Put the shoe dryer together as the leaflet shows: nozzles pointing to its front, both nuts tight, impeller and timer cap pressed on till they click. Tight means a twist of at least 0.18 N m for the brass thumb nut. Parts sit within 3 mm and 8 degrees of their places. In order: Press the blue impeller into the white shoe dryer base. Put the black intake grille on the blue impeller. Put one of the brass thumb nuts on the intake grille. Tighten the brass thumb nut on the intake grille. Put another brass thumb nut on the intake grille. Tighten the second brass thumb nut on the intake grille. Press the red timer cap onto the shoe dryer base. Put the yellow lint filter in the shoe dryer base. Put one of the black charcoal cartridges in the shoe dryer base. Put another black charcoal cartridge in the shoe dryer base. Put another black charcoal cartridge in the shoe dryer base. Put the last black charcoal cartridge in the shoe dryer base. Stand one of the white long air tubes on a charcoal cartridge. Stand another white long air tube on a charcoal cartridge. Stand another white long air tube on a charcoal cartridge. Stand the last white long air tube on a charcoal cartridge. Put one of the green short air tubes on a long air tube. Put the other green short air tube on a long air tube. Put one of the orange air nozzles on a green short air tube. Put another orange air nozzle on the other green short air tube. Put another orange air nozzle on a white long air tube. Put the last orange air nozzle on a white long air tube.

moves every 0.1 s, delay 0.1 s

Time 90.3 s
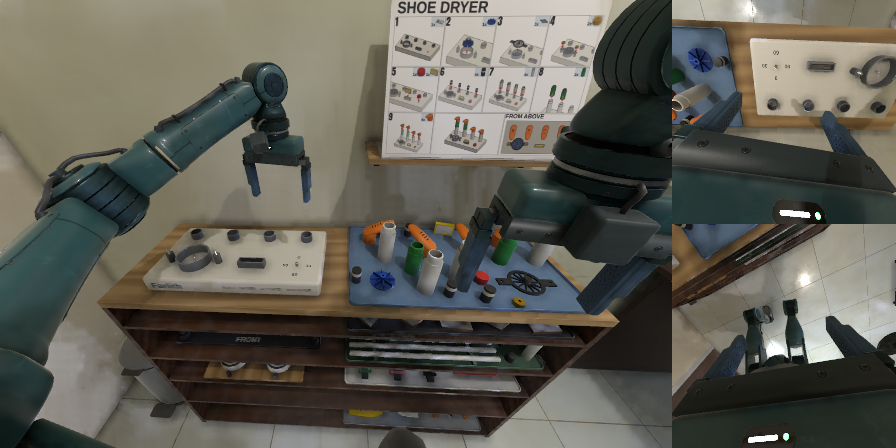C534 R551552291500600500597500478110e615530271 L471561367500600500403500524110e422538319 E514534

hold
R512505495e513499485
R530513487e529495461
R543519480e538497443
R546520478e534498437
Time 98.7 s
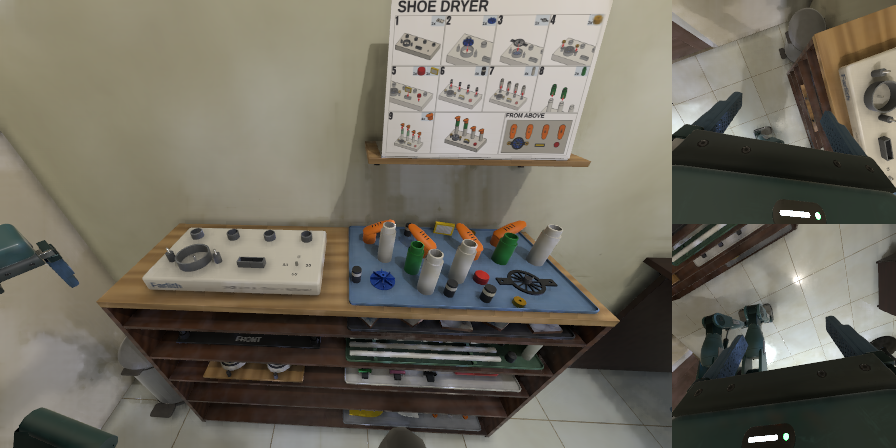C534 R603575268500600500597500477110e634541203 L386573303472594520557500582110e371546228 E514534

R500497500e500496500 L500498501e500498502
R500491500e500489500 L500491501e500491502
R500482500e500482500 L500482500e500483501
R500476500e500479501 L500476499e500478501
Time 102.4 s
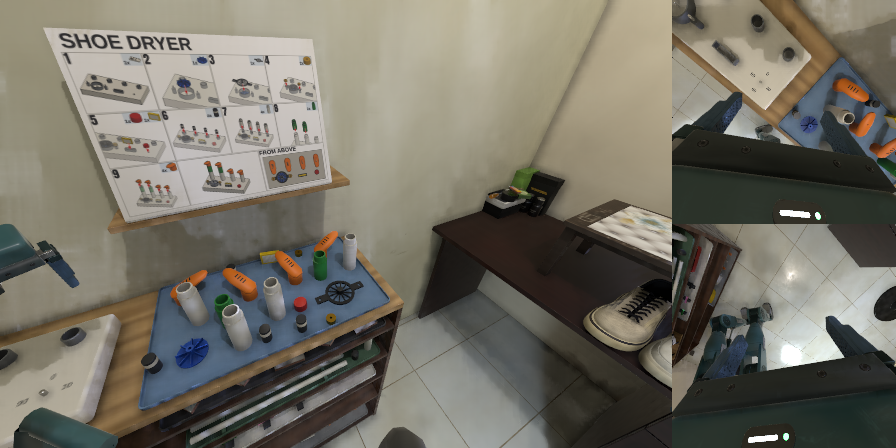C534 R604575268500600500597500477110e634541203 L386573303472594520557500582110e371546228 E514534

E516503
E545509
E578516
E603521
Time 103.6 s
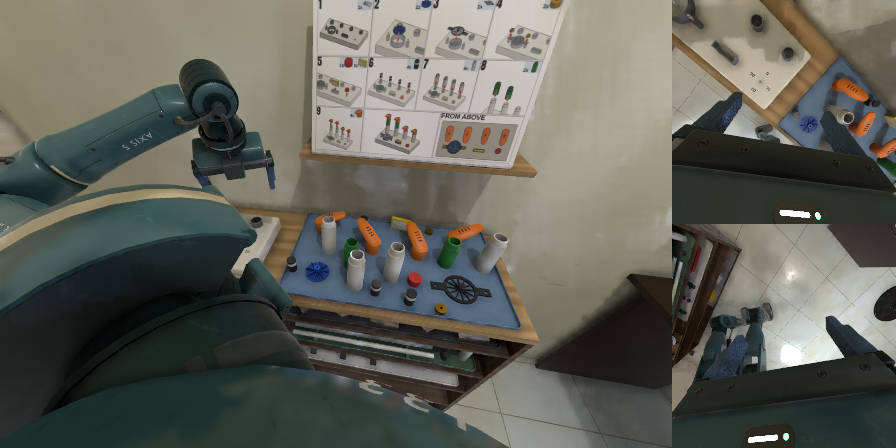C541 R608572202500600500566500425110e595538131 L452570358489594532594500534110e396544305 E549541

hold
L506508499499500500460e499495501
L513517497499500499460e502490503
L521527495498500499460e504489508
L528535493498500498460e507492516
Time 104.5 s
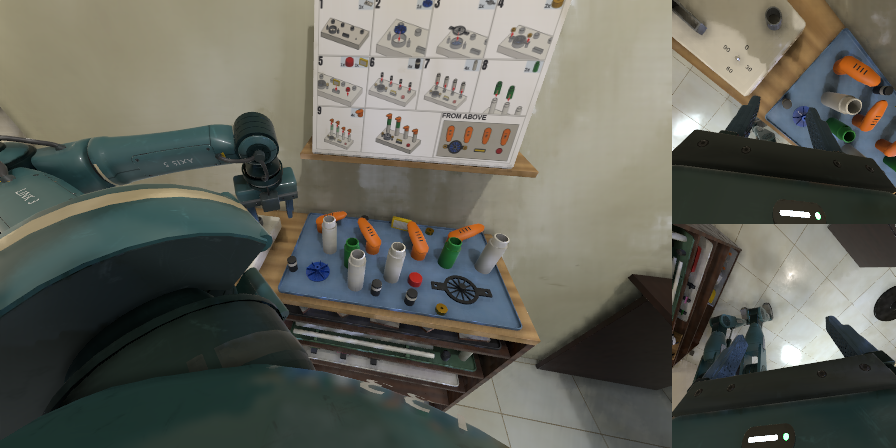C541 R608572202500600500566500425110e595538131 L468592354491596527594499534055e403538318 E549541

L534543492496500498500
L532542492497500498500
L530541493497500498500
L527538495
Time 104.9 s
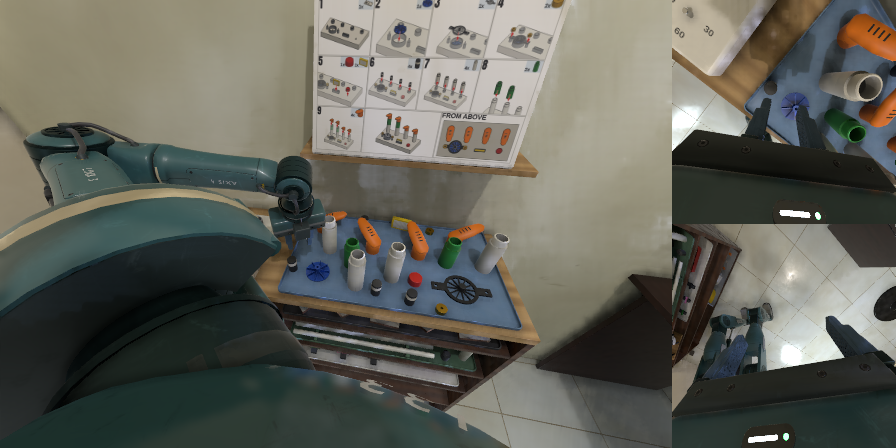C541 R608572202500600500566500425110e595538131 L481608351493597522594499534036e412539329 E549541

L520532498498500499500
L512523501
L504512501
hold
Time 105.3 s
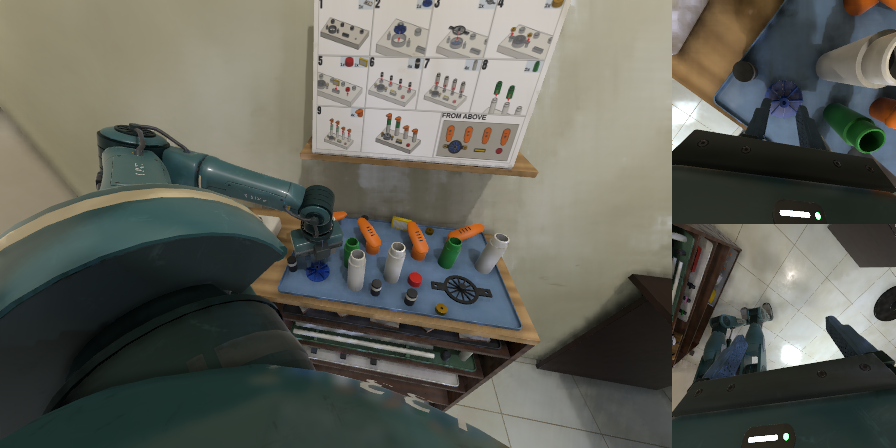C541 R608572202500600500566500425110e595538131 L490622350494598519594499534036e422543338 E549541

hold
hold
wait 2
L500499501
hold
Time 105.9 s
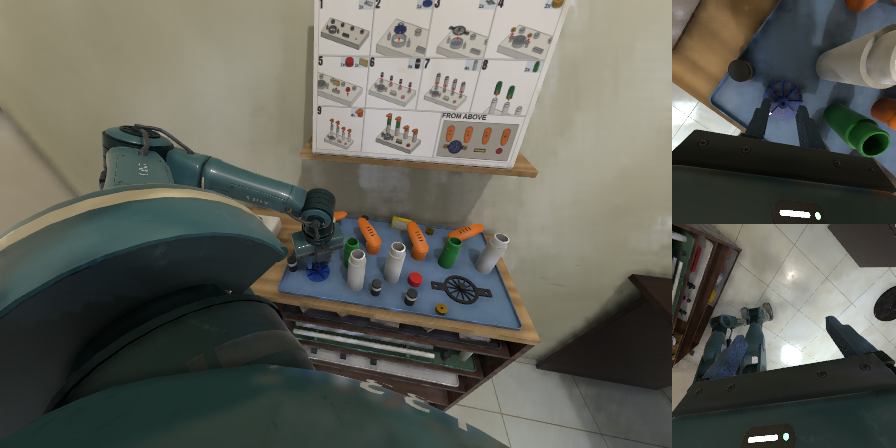C541 R608572202500600500566500425110e595538131 L490622350494598519594499534036e422542338 E549541

hold
hold
L499508500
L499516499
L499517499
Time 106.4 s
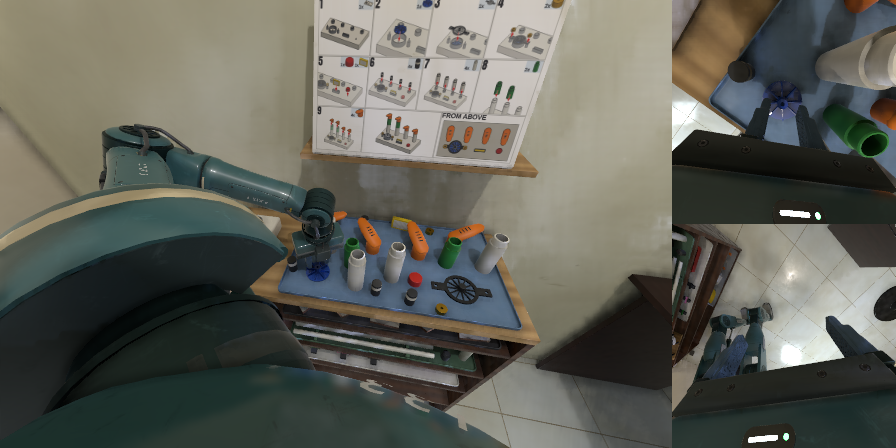C541 R608572202500600500566500425110e595538131 L489624350494598519594499534036e423543339 E549541

L499512501
hold
L500502500
hold
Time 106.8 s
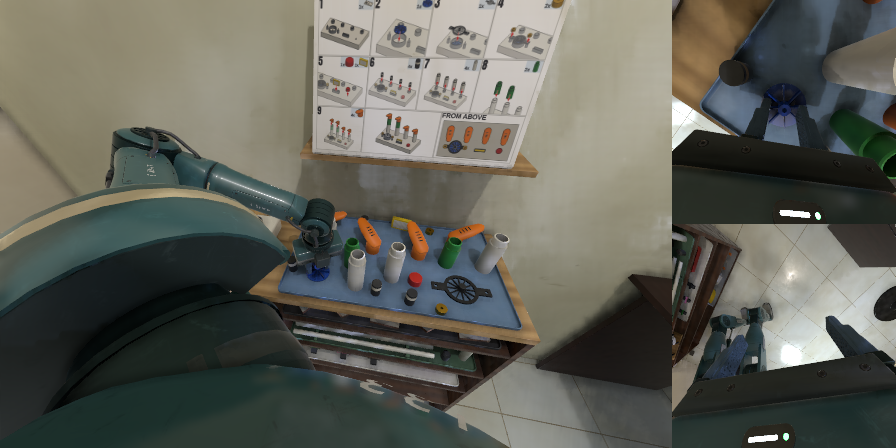C541 R608572202500600500566500425110e595538131 L489628350494598519594499534036e424544339 E549541

L500500500500500500473
hold
hold
hold
hold
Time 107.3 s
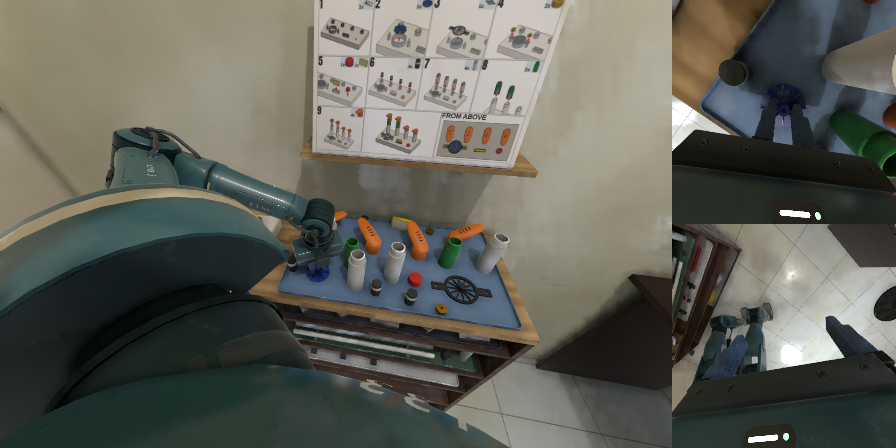C541 R608572202500600500566500425110e595538131 L489628350494598519594499534016e424544339 E549541

hold
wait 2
L500490500
L499479500500500499500
L495467502
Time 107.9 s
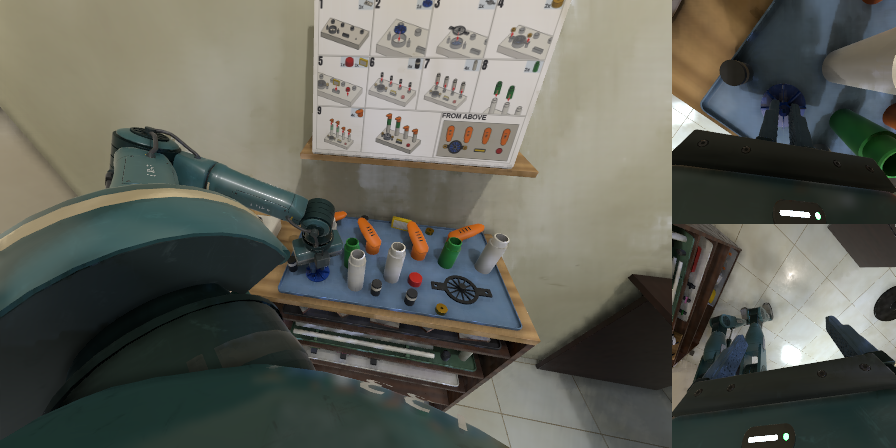C541 R608572202500600500566500425110e595538131 L489626350494598519594499534015e422543338 E549541

L488463504
L479466506
L471473507e470494473
L460481508e467496464
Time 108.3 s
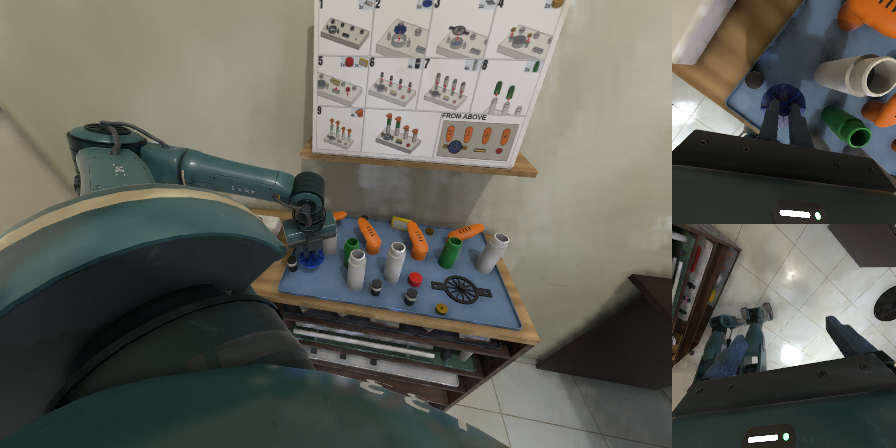C541 R608572202500600500566500425110e595538131 L484613352495598519594498534015e415539332 E549541

L451487509e464495455
L447491510e468493453
L445493510e473493453
L446493510e479493456
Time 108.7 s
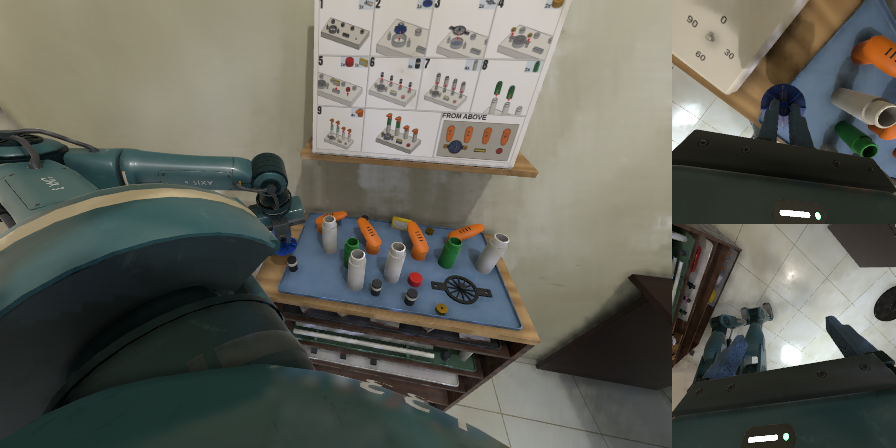C541 R608572202500600500566500425110e595538131 L466607355495598519594498534015e401537315 E549541

L446494510e483496458
L446495510
L446495510500500501500
L446494510
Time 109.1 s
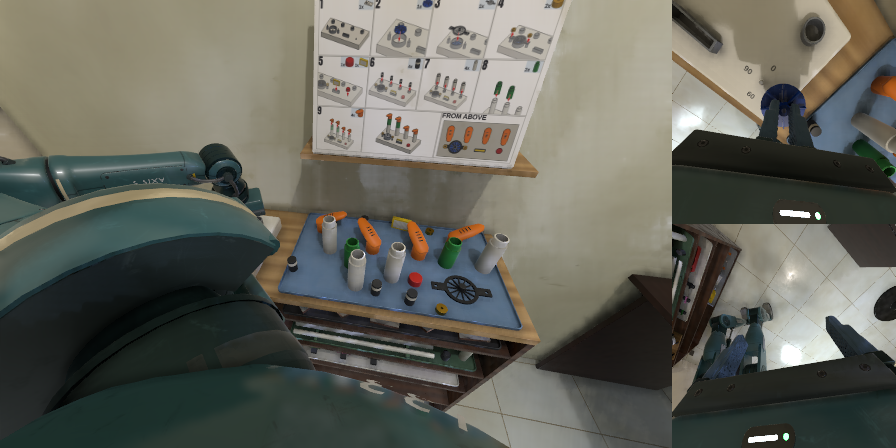C541 R608572202500600500566500425110e595538131 L440603360495598519594498534015e392534294 E549541

L445494510e495500476
L445494510
L446495510
L446495510501500501500
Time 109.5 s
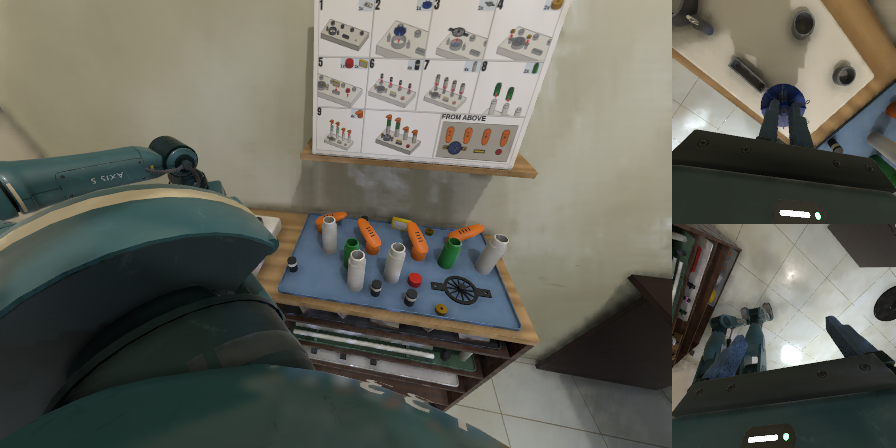C541 R608572202500600500566500425110e594538131 L417602365495598519594498534015e391535285 E549541

L446495510e499503492
L445496510e499506496
Re500501500 L446497510e500506503
L447501510e501504508
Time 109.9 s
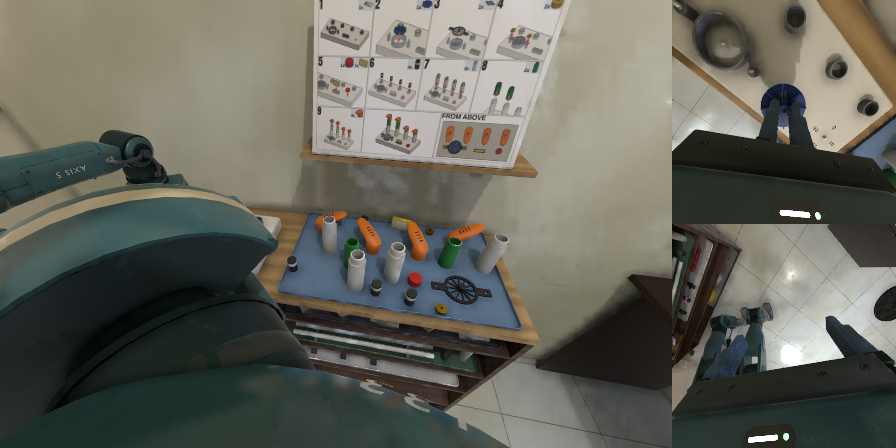C541 R608573202500600500566500425110e594538131 L394600369494598520594498534015e391537284 E549541

L449505510e501509512
L454511509
L462518508
L473521505
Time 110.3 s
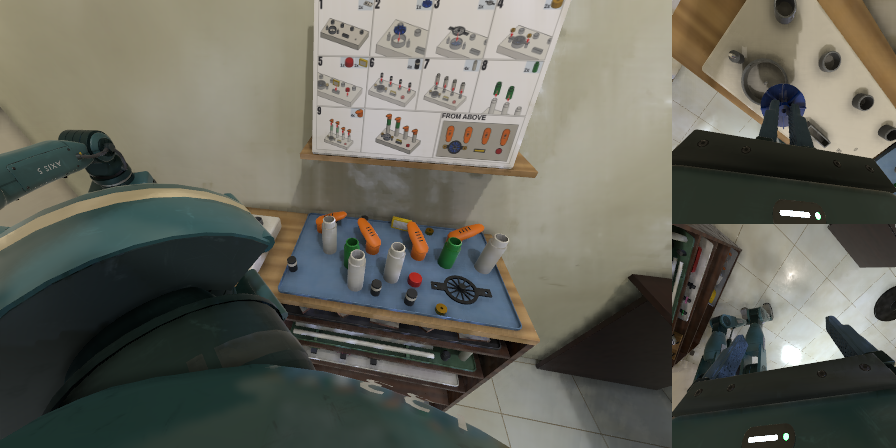C541 R608572202500600500566500425110e595538131 L374603373494598521594498534015e391540289 E549541

L483518504
L492511502
hold
hold
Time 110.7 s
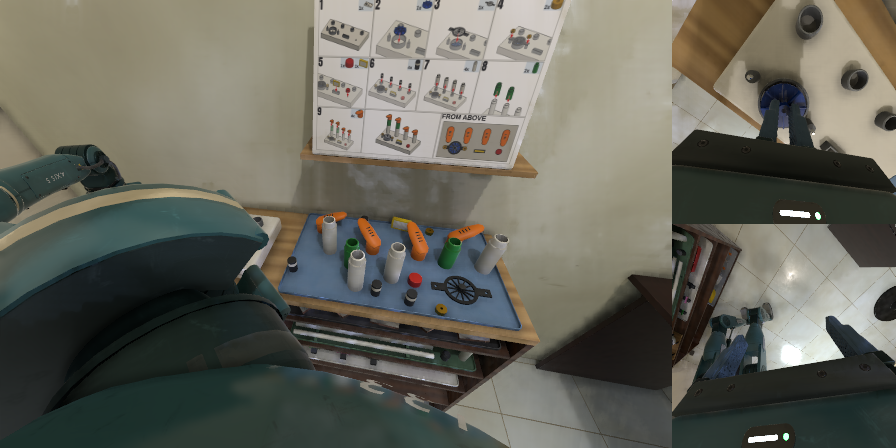C541 R608572202500600500566500425110e595538131 L367609374494598521594499534015e392542292 E549541

hold
L501506500
L502511499
L502512500
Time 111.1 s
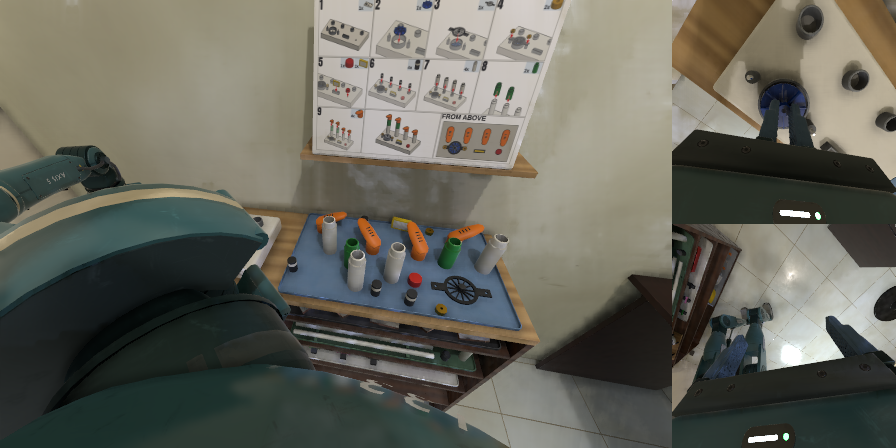C541 R608572202500600500566500425110e594538131 L367611374494598521594499534015e392543292 E549541

L501509500
L501508500
L500508500
L500508500
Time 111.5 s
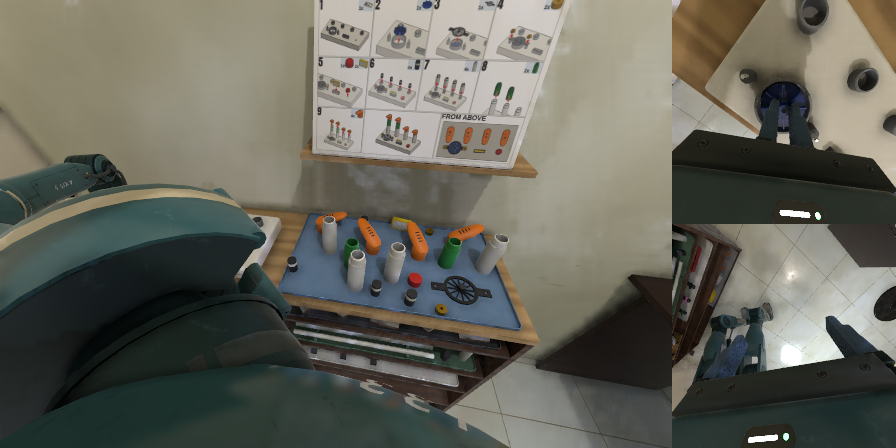C541 R608572202500600500566500425110e594538131 L368615374493598521594499534015e392544292 E549541

L500508500
L501506500
L501505500
L501505500
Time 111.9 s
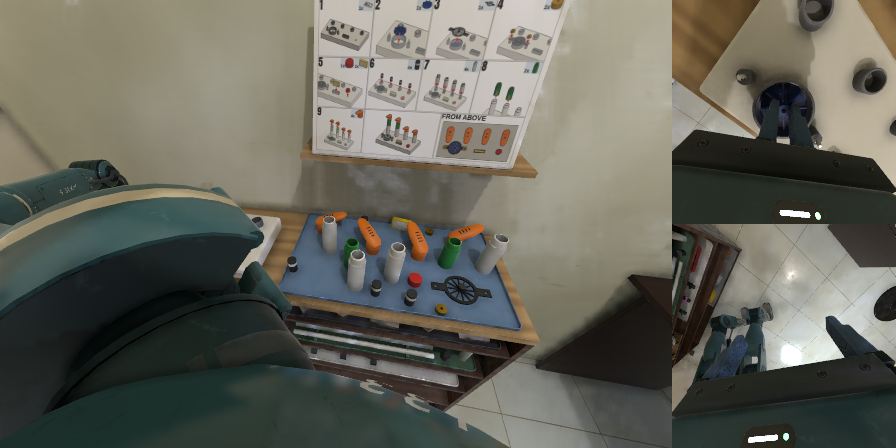C541 R608572202500600500566500425110e594538131 L368617375493598521594499534015e392545293 E549541

L501506500499500499500
hold
hold
L500503500
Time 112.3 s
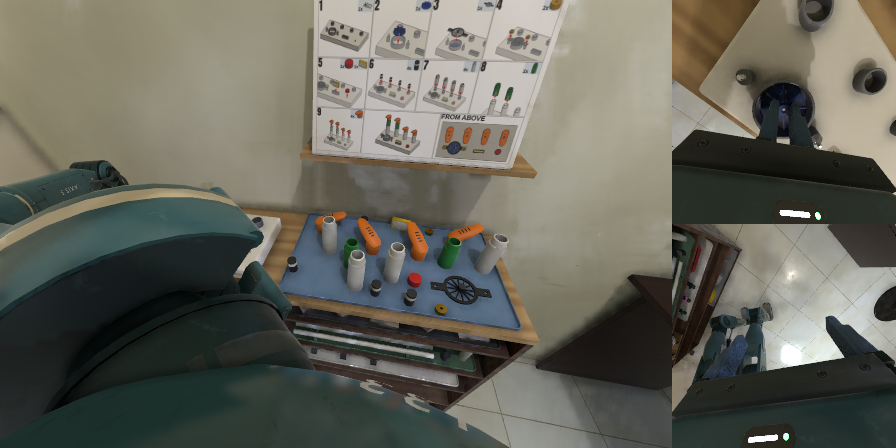C541 R608573202500600500566500425110e594538131 L367617375494598521594499534015e392545293 E549541

L500500500
L500499500
Le500503499
hold
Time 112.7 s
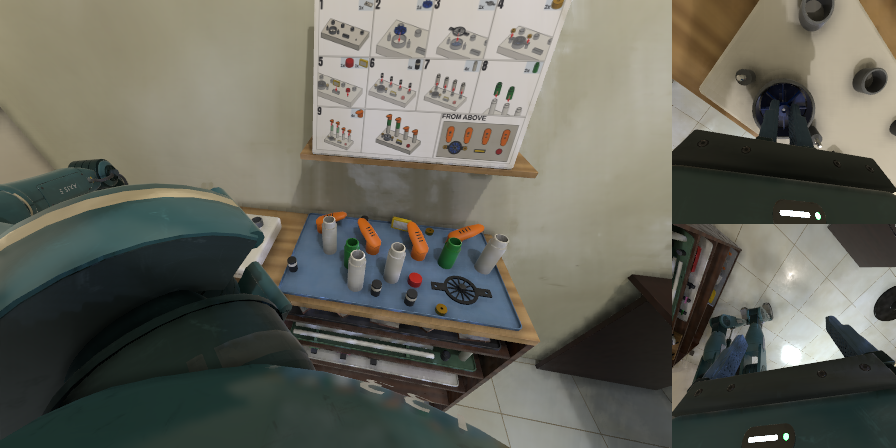C541 R608572202500600500566500425110e595538131 L368617374494598520594498534015e392545293 E549541

hold
L500500500500500500514
L500501500
hold
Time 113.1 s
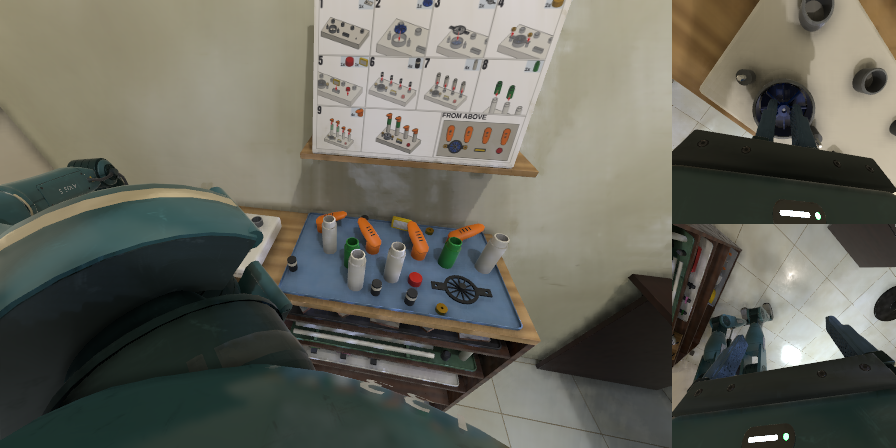C541 R608572202500600500566500425110e595538131 L368617374494598520594498534028e392545293 E549541

hold
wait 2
L501491499
L501482498
L505477497
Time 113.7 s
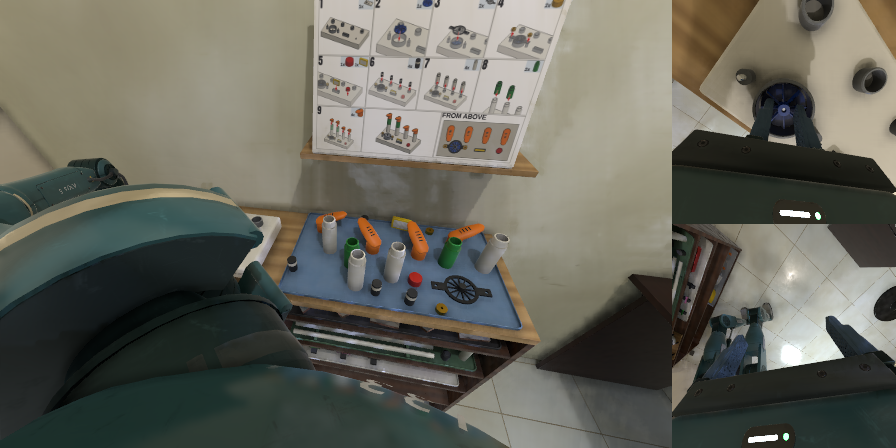C541 R608572202500600500566500425110e595538131 L368614374494598520594498534029e392544292 E549541

L511477496500500500507
L524477494
L536477491e497487482
L546479489e498488482
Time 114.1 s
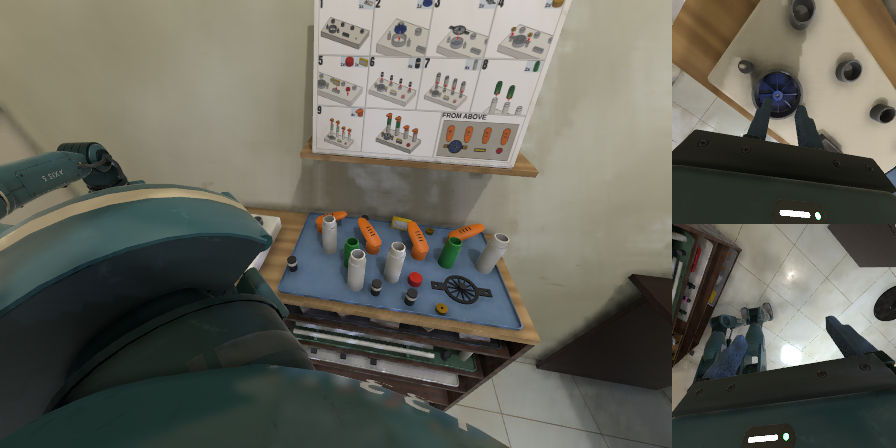C541 R608572202500600500566500425110e595538131 L373606373494598520594499534035e391539288 E549541

Re500500500 L550484489e499490486
L553489488e499491489
L554492488e500492495
L555496487e500494497
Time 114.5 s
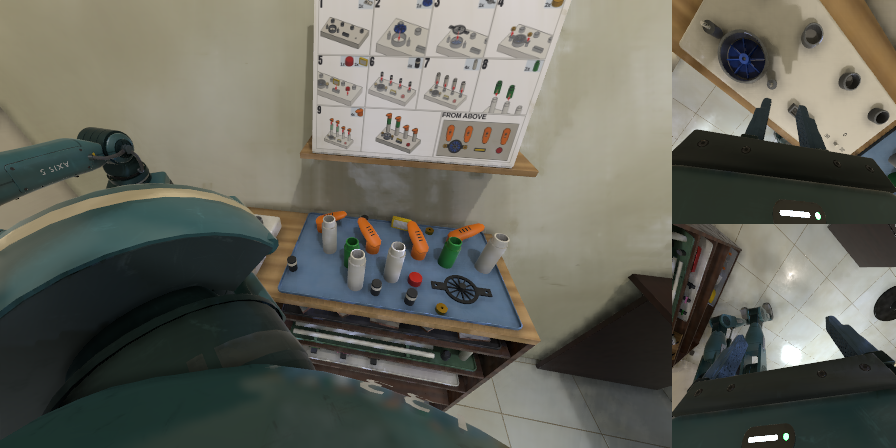C541 R608572202500600500566500425110e595538131 L393599368494598520594499534036e390535282 E549541

L555497488e501496503
L554497488499500500500e501495507
L555499488e502499514
L555498488
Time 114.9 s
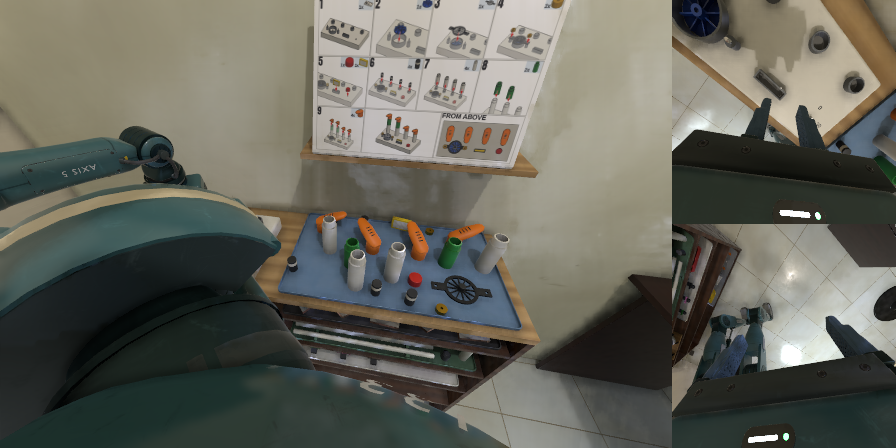C541 R608572202500600500566500425110e595538131 L419597361493598520594500534036e391532284 E549541

L554498488
L554498488499500499500
L555498488e506504531
L554499488e509507536
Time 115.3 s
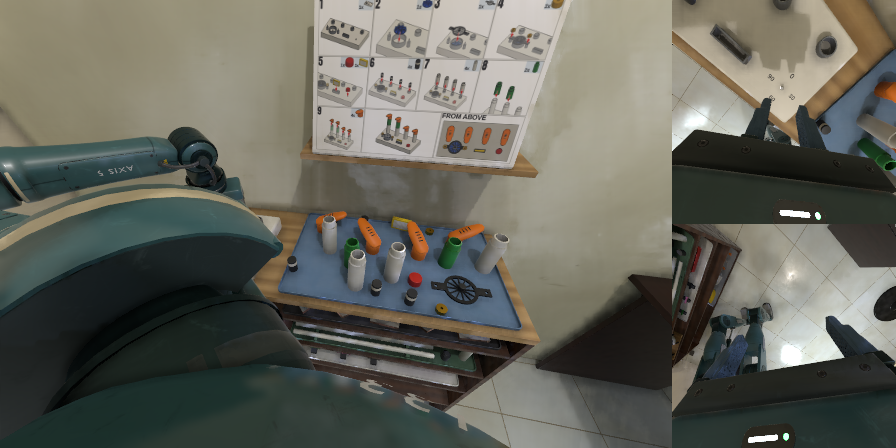C541 R608572202500600500566500425110e595538131 L442596356494598519594499534036e393532295 E549541

L555498488
L555498488
L555499487
L554499487
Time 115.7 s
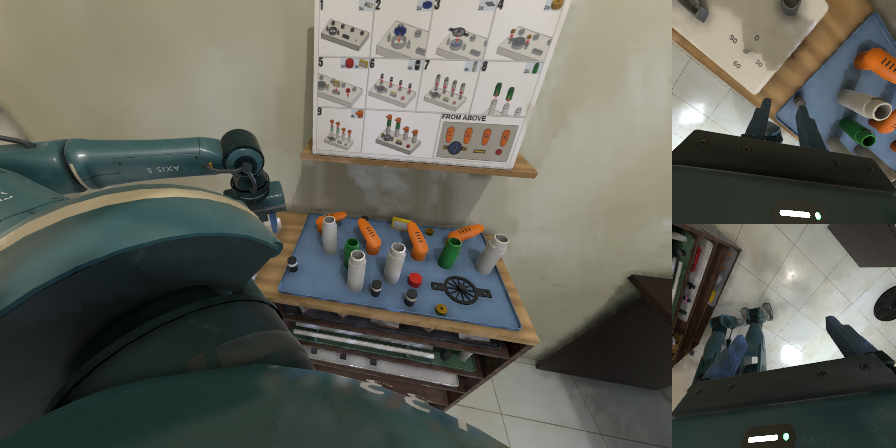C541 R608572202500600500566500425110e594538131 L462596351494598518594499534036e398534309 E549541

L554499487
L555499487
L555499487
L555500487
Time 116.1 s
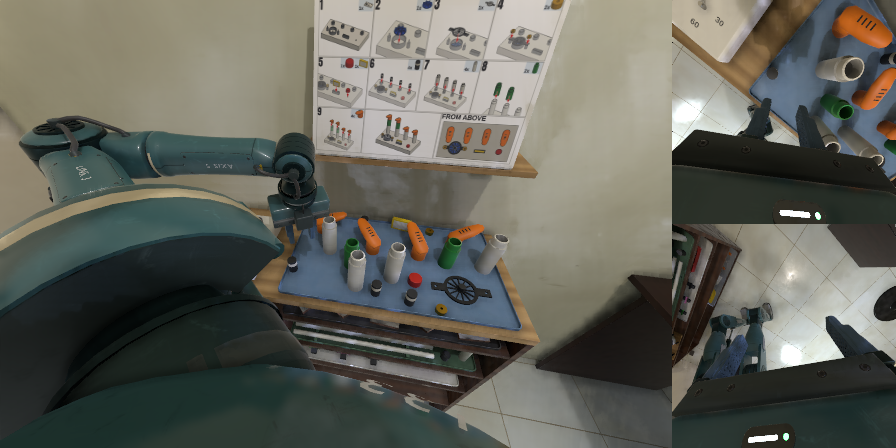C541 R608572202500600500566500425110e594538131 L488595345494598518594499534036e418539335 E549541

L555500487
L555500487
L555501486e563509525
L555502487500501499500e564506518
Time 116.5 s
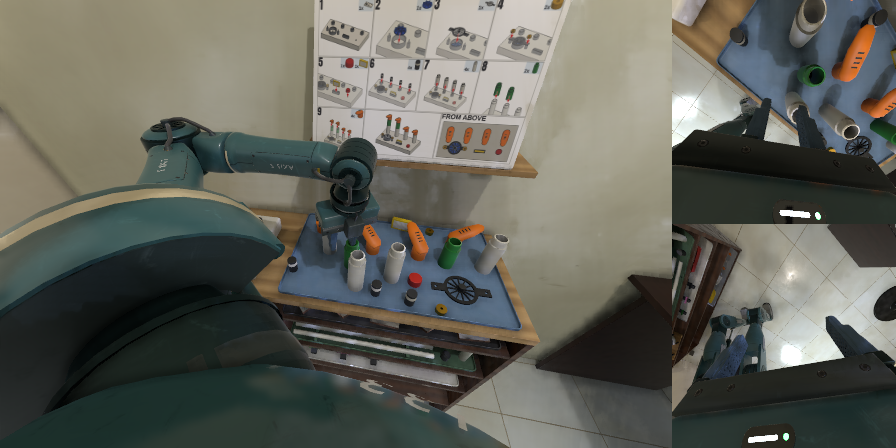C541 R608572202500600500566500425110e594538131 L510595339494598518594500534036e444545349 E549541

L555504488e563506512
L554507490e561507506
L554511492
L552515495
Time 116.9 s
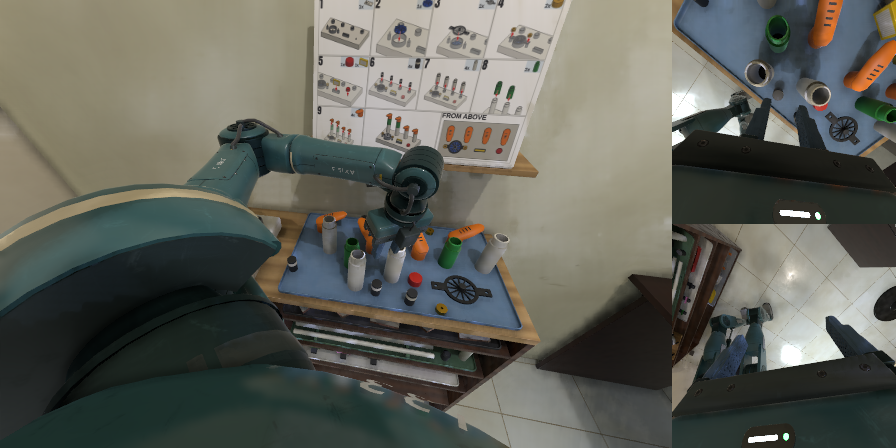C541 R608572202500600500566500425110e595538131 L533597335494598518594499534036e469547353 E549541

L552519497500500500500
L552522499
L550525501
L549527502501500499500
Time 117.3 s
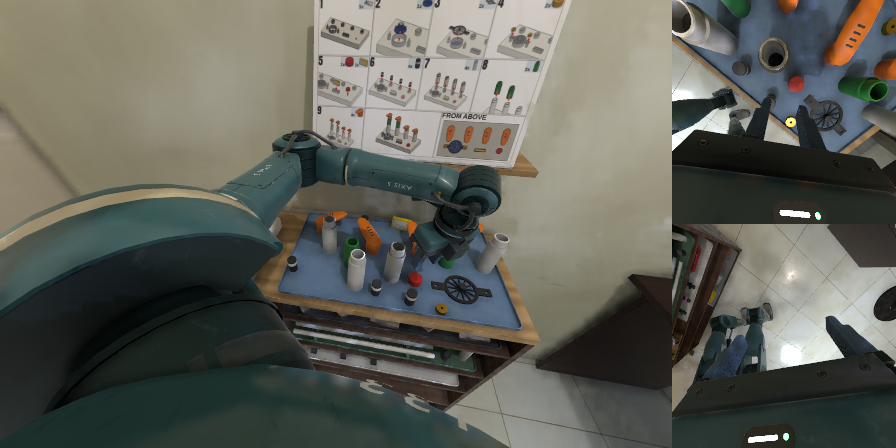C541 R608572202500600500566500425110e595538131 L555605333494598517594500534036e490551349 E549541

L548528503
L546529503
L541530504
L531527504
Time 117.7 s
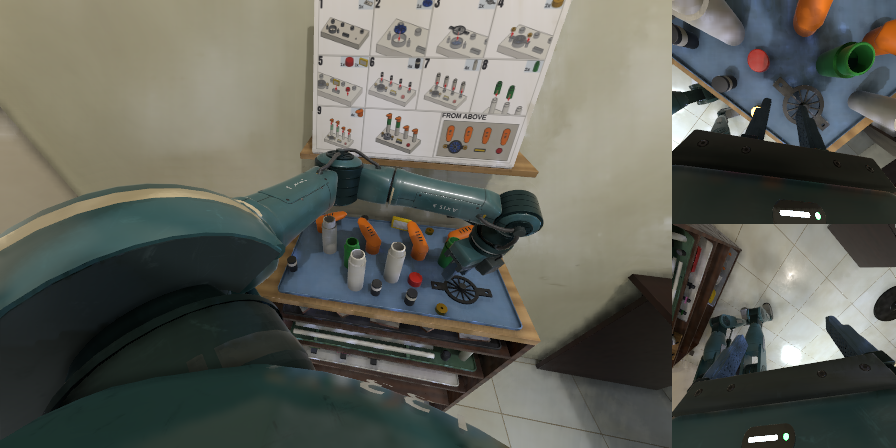C541 R608572202500600500566500425110e595538131 L573615334494598518594500534036e503555343 E549541

L519520504
L508511503
L502504502501500500500
hold
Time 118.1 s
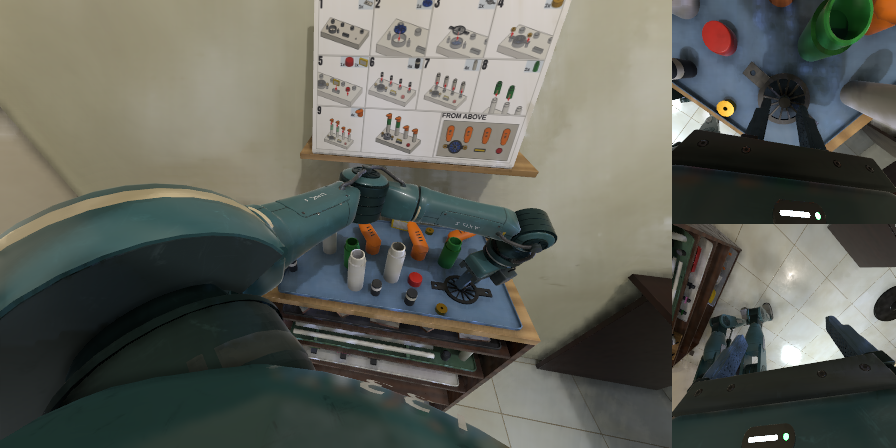C541 R608572202500600500566500425110e595538131 L582623335494598518594500534036e512559336 E549541

hold
L500508501500500499500
L499515501
L498516501
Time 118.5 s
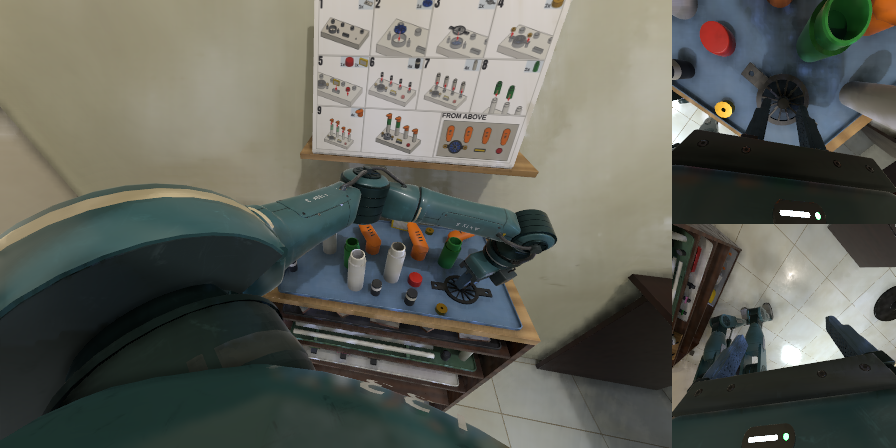C541 R608572202500600500566500425110e595538131 L582625335494598519594499534036e512560336 E549541

L499511501
L500506501
hold
hold
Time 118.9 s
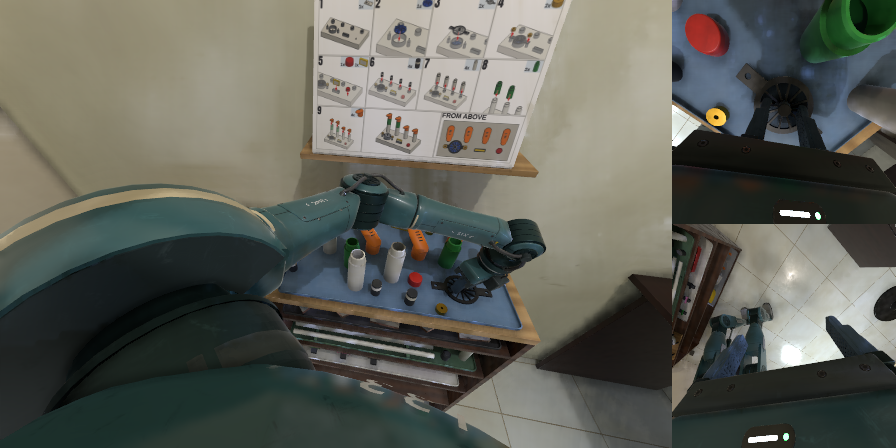C541 R608572202500600500566500425110e595538131 L582629335494598519594499534036e512562336 E549541

L500500500500500500473
hold
hold
hold
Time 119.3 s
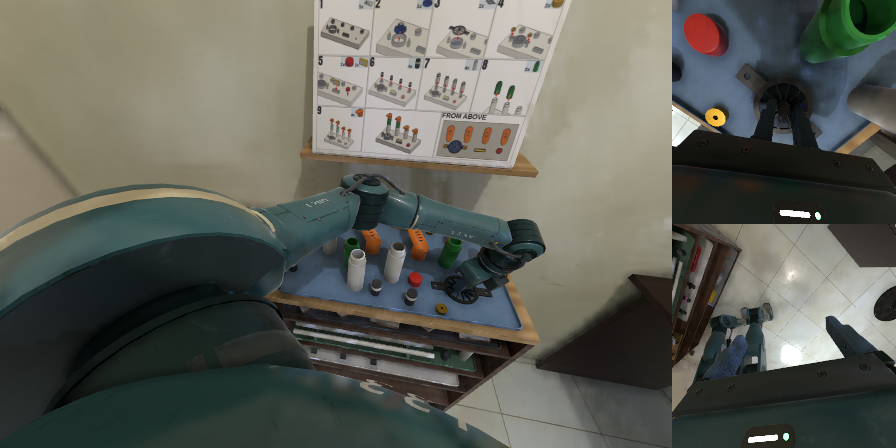C541 R608572202500600500566500425110e595538131 L582629336494598519594499534017e512562336 E549541

hold
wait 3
L498491499
L494481497
L485471494499500500500
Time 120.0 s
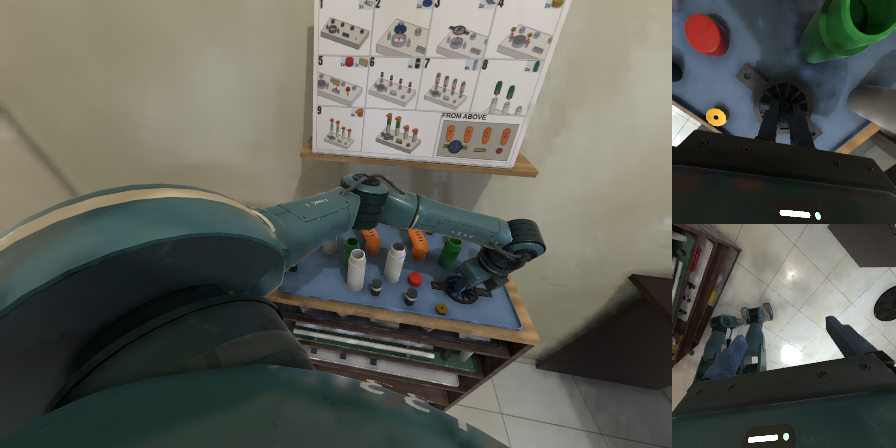C541 R608572202500600500566500425110e595538131 L582628335494598519594499534016e511561336 E549541

L474467491
L464465489499500500500
L459466487499499500500
L455467487e464483519
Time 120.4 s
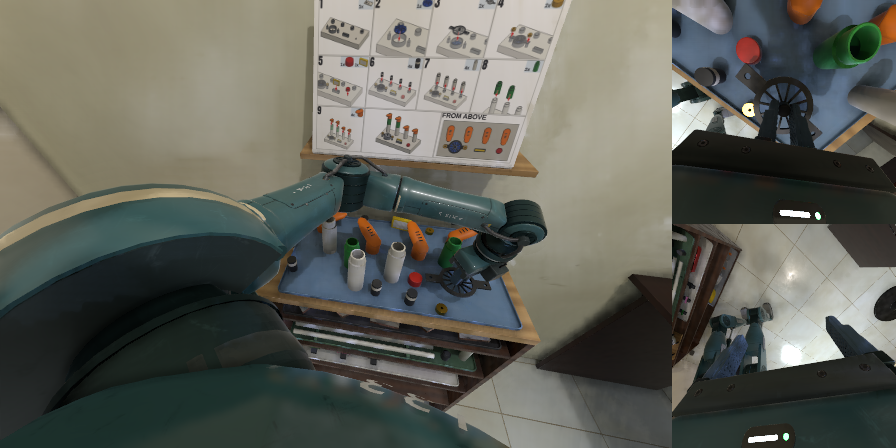C541 R608572202500600500566500425110e595538131 L572615332495598518594498534016e502556343 E549541

L453468488498499501500
L450470491498499501500
L448473494
L447478498499499500500
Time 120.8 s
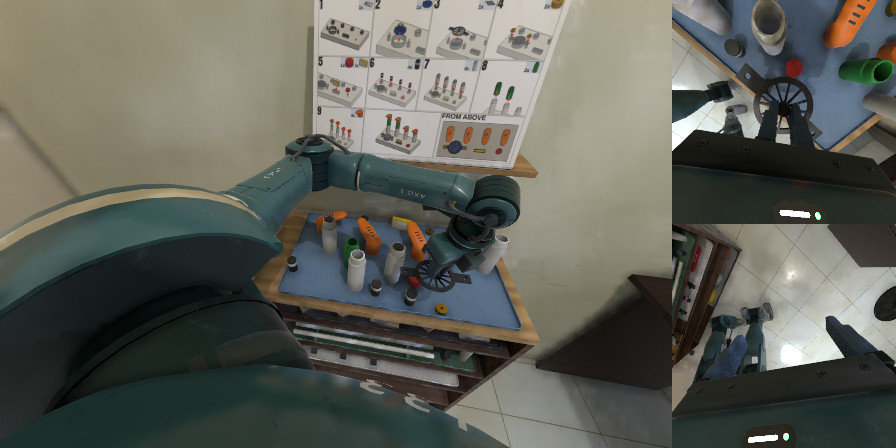C541 R608572202500600500566500425110e595538131 L550601327495599516594498535016e482549351 E549541

L445481503
L444486508498499501500
L445490513
L444494517
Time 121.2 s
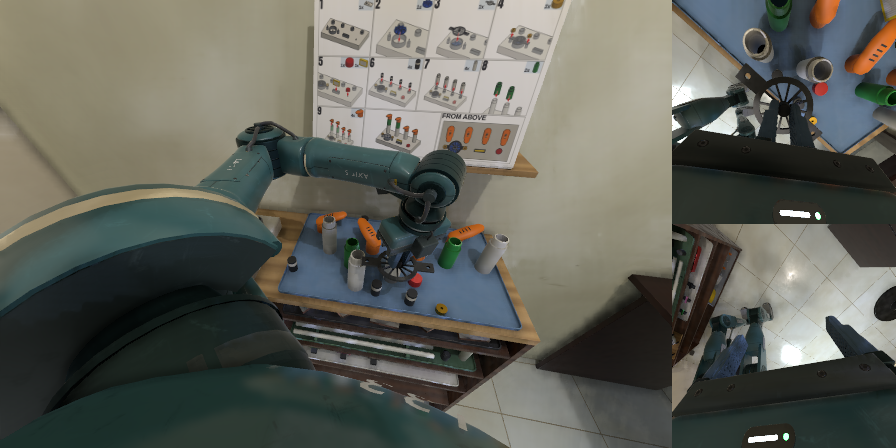C541 R608572202500600500566500425110e595538131 L527593329496599515593499536016e458546352 E549541

L445497518499500500500
L445499519
L445499520499500500500
L445500520
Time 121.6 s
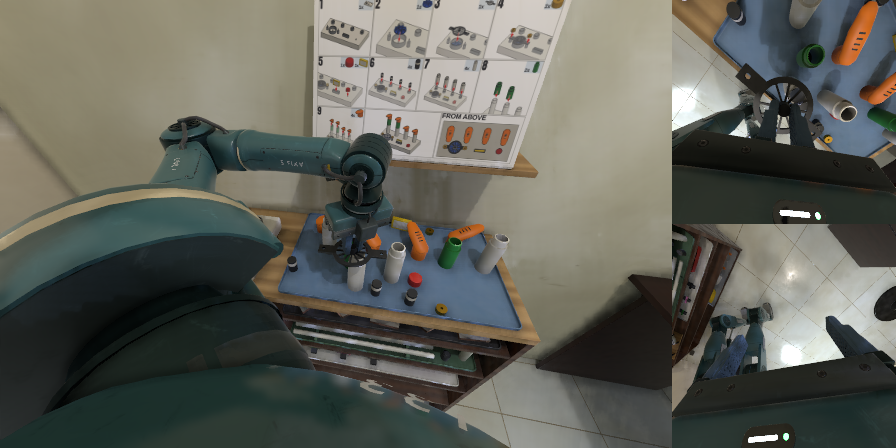C541 R608572202500600500566500425110e595538131 L507592336496599514593498536016e436543346 E549541

L445501520
L445501519
L445501518e454488450
L444502517e461491448
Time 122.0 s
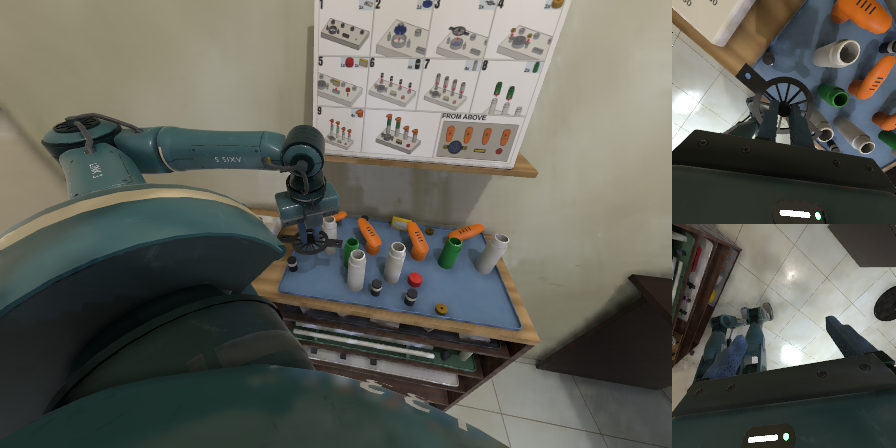C541 R608572202500600500566500425110e595538131 L484593344496599514593499536016e411537328 E549541

L444502516e467493448
L443502515e474492450
L444502514501500501500e480494454
L444502514
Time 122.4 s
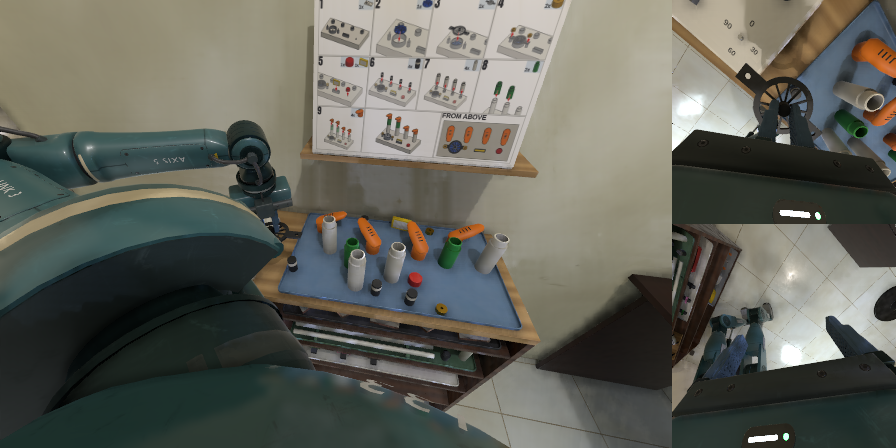C541 R608572202500600500566500425110e595538131 L458594352496599514593499536016e395533302 E549541

L444502514
L443502514501500501500
L444502514e495500474
L444503514501501501500e496503478
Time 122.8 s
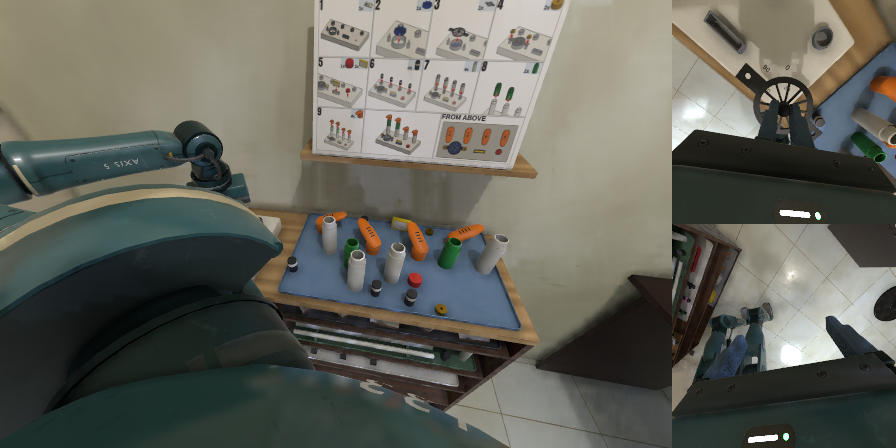C541 R608572202500600500566500425110e594538131 L434595358495599515593499536016e392531288 E549541

L444503514e497504483
L444502514501500501500e498502488
L445503514e499502494
L444504514501500501500e499505496
